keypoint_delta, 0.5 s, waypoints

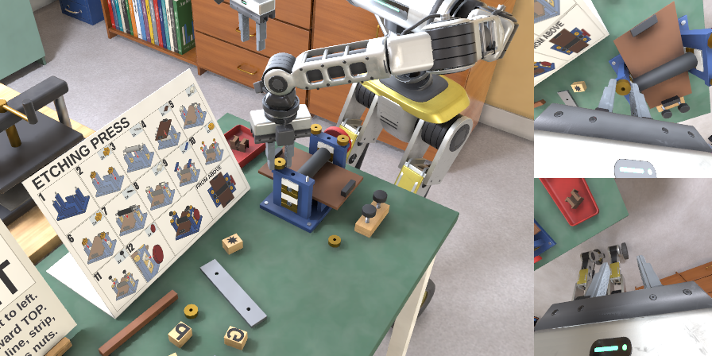R -33 719 1268, 0 100 0, -66 0 75, 48. L 27 789 902, 0 100 0, 98 0 22, 24. Base. Camera 1761, 0 68 73, 100 0 0

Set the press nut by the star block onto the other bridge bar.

R499500500 L500502501468500474531500526 B500500500
